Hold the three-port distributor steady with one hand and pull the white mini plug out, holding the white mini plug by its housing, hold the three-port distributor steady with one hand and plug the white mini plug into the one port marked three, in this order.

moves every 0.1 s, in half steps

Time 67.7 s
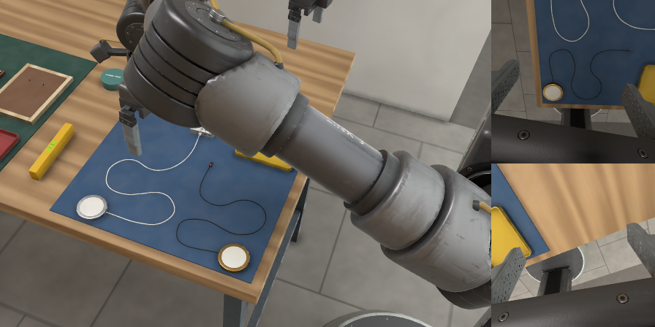C549 R541683507500600500553500585110e598595519 L470669413500600500552500585110e489585355

R500500500500500500463
R493504495500492500500
R481512486500480500500
R462522473500464500500
R442534461500446500500
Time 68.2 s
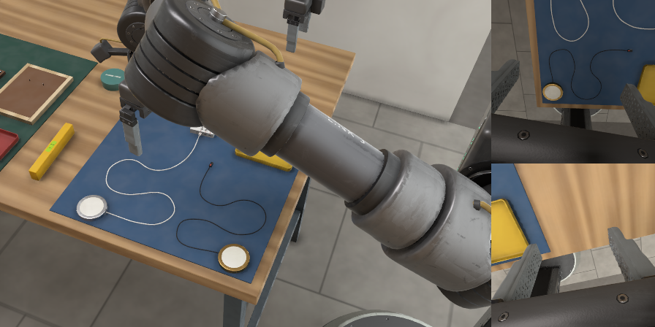C549 R535687503500600500534500594073e593597517 L470669413500600500552500585110e489585356

R430540452500434500500
R425544448500428500500e422516445
R422546445501426502500e418518436
R422544447501426502500e421524432
R424544446500426500500e425528427
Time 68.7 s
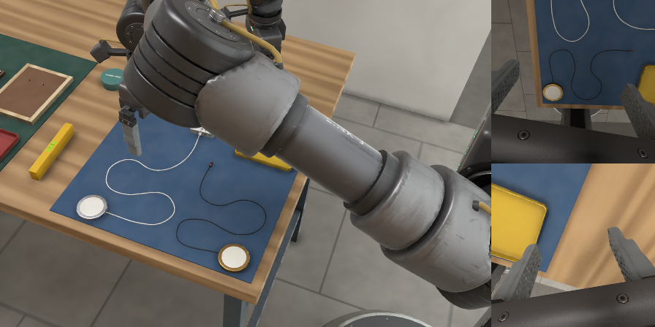C549 R514699489501600500468500595073e571602501 L470669413500600500552500585110e489585356

R422544447501426502500e432536428
R422546447501426502500e434550422
R422546450501426502500e437560416
R423546449501428502500e442564409
R429542450500432500500e445572398
